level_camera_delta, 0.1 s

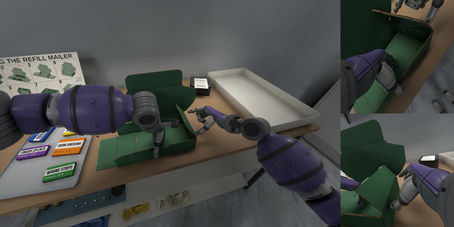R 94 401 388, -76 65 8, -10 -23 97, 59, tips 8 0 124, 15 106 124, 6 43 75, -10 40 66. L -45 443 294, -4 93 -36, -13 -36 -93, 68, tips 15 -5 124, 21 -87 125, 4 -89 125, -12 -89 121. Base. Head -4 42. Camera 474, 0 67 74, 100 0 0

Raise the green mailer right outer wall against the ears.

R489494496514490500509t512491499i500500500m500500500r500500500 L499512498496500501511t500499501i502476496m500500500r500500500 B500500500
